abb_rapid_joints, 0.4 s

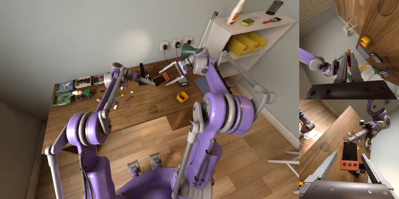R joints 32 19 99 54 99 28, 468 -272 258, 19 76 -62, 79 25 55, 80. L joints -16 41 100 66 99 -41, 464 -195 233, -45 -82 -34, 56 3 -83, 9. Torso joints 249. Camera 27 -23 762, 52 -18 -83, -32 -95 0
T_ROB_R: MoveAbsJ [31.7,19.4,99.3,53.8,98.7,27.6], vmax, fine, tool0;
T_ROB_R: g_MoveTo 80.0;
T_ROB_L: MoveAbsJ [-16.0,40.6,100.0,65.6,98.7,-41.1], vmax, fine, tool0;
T_ROB_L: g_MoveTo 8.6;
Set_torso [249.3];

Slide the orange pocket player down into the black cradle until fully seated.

T_ROB_R: MoveAbsJ [35.4,20.0,99.1,58.8,100.6,29.7], vmax, fine, tool0;
T_ROB_L: MoveAbsJ [-14.1,36.5,102.0,72.8,84.5,-30.8], vmax, fine, tool0;
T_ROB_L: g_MoveTo 0.2;
